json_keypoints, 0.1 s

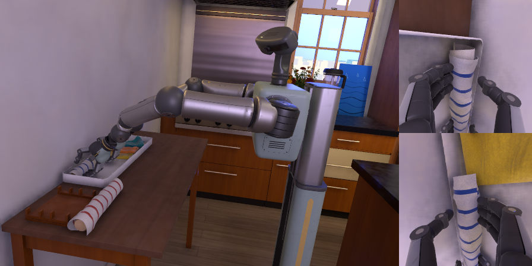R 819 -79 46, 69 -2 -72, -72 0 -69, 46, tips 0 -32 145, 23 31 147, 0 31 146, -23 31 147. L 820 96 47, 70 -2 -72, 72 -2 70, 47, tips 0 33 145, 23 -31 147, 0 -32 147, -23 -31 147. Base. Camera 236 1160 545, 9 -96 -27, -99 -12 8
{"right": {"points": [736.3, -76.8, 132.7, 843.2, -78.8, 68.9, 795.5, -78.6, 23.2], "thumb": [0.0, -32.5, 144.7], "index": [23.0, 30.8, 146.7], "middle": [0.0, 31.3, 146.3], "ring": [-23.0, 31.2, 146.6]}, "left": {"points": [736.3, 98.0, 133.0, 843.9, 95.1, 70.4, 796.2, 96.2, 23.8], "thumb": [0.0, 33.0, 145.0], "index": [23.0, -31.2, 146.5], "middle": [0.0, -31.5, 146.9], "ring": [-23.0, -31.4, 146.6]}, "base": [0.0, 0.0, 0.000]}

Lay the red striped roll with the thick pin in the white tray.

{"right": {"points": [726.3, -76.5, 138.5, 833.2, -78.5, 74.8, 785.3, -78.3, 29.0], "thumb": [0.0, -32.2, 144.7], "index": [23.0, 30.6, 146.7], "middle": [0.0, 31.4, 146.3], "ring": [-23.0, 31.5, 146.6]}, "left": {"points": [727.1, 98.4, 137.8, 835.1, 95.4, 75.5, 786.8, 96.5, 28.3], "thumb": [0.0, 34.0, 145.0], "index": [23.0, -31.7, 146.6], "middle": [0.0, -31.4, 146.9], "ring": [-23.0, -31.4, 146.9]}, "base": [-0.1, -0.1, 0.000]}
